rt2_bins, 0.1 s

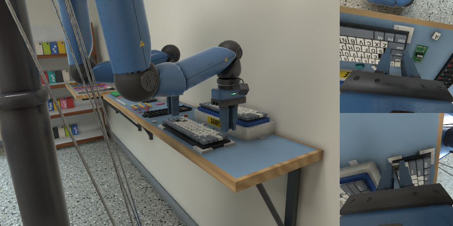R 427 -139 65, 0 -1 -100, -100 5 0, 18. L 377 135 64, 0 0 -100, 5 100 0, 27. Base. Camera -61 -722 319, 43 87 -26, 89 -45 -6

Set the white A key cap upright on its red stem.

0 126 145 127 128 128 102 218 124 139 129 128 128 123 182 128 128 128
